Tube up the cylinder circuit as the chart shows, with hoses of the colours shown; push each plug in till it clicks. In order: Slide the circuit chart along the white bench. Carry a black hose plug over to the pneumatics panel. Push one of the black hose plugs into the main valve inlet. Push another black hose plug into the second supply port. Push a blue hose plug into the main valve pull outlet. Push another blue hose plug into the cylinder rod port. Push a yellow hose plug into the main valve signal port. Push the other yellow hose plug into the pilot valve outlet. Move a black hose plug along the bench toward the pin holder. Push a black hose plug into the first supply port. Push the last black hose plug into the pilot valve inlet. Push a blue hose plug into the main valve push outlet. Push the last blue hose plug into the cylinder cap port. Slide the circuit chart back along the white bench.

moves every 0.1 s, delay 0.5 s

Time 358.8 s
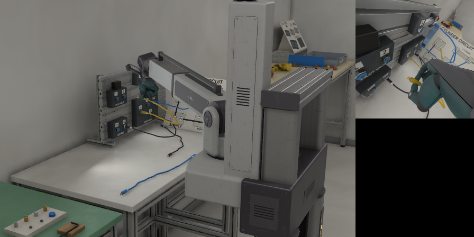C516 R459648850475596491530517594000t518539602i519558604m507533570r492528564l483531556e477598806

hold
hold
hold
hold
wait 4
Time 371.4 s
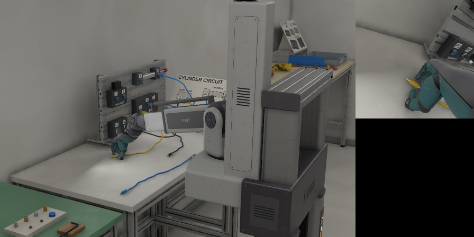C516 R431703811477597487447499585012t517525603i517569605m506536587r492532578l482532570e473650776

hold
Rt500501500
hold
Ri499501502
hold
hold
hold
hold
hold
hold
hold
hold
hold
Ri499500502
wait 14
Ri500500502
hold
hold
hold
hold
hold
hold
hold
R499504499i499499501
R499503499
hold
R500503499
hold
hold
Rt500501500i500498500
Rt500505500i501495499
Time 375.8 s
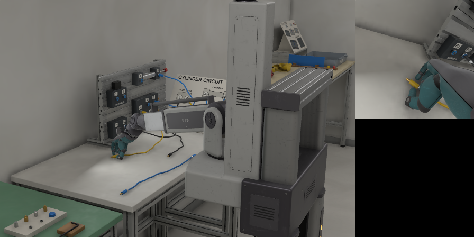C516 R431703811478597487447499585010t517528604i517568606m506536587r492532578l482532570e473650776

hold
Ri501495499
Ri500495499
hold
Rt500502501i501496500
Rt500503501i501496500
Ri501496499
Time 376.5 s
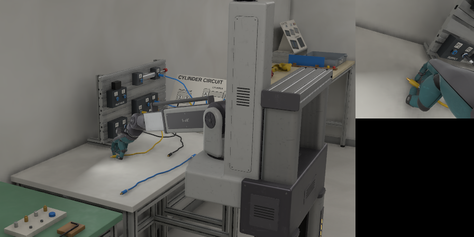C516 R431704811478597486447500585004t518531604i518564605m506536587r492532578l482532570e473650776

Rt500501500i500499499
Rt500504498i500495497m500499498r500499498l501500499
Rt501509495i502491494m500498496r500499496l501499496
Rt501512493i503488492m500498496
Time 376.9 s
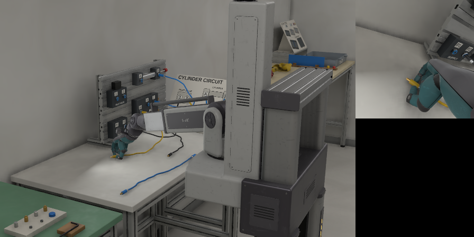C516 R431704811478597486447500585000t518533603i519559604m506536587r492532578l482532570e473650776

Rt501511494m500498496r500499496l502499496
Rt501513493i502487492m500498496r500499496l502500496
Rm500498496r500499496l502500496
R499501501m500499496r500499496l501499496
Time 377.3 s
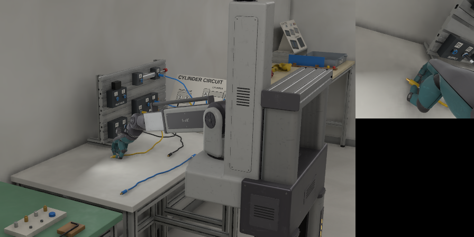C516 R431704811478597486447500585000t518535603i519557603m506536586r492531578l482532570e473650776

R499501501500500501500t501514491i503486491m500499496r500499496l500499496
R499498501498500503500t502516490i504485490m500499496r500499496
R500493501496500505500t502516489i504485489m500499496r500499496l500500498
R500488501495500508500t501512492i502488492m500499496r500499496l500500498
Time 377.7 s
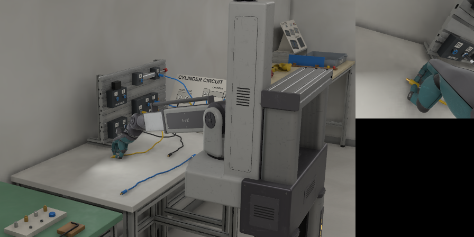C516 R431704811478597486447500585000t518537603i519556603m506533581r492530573l484531564e473650776

R503485501494500510500t501507495i502493496m500500496r500500496
R516482506495500506500i501493496r500500496l500501498
R531480511496500502500t501509494i500491495m500501498
R539480514497500499500t501508495i500491495m500501498r500500497
